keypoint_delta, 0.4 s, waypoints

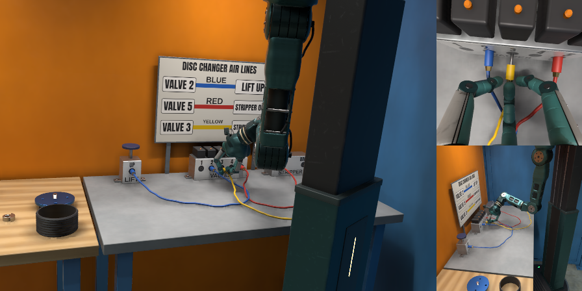R 74 461 1471, -17 93 33, 98 19 -2, 20, tips 0 -22 152, 19 11 153, 10 -6 134. Base. Camera 1356, 2 24 97, 100 -8 0

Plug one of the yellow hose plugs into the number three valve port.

R500501499514502500488497500t500512500i491495500m500500500 B500500500
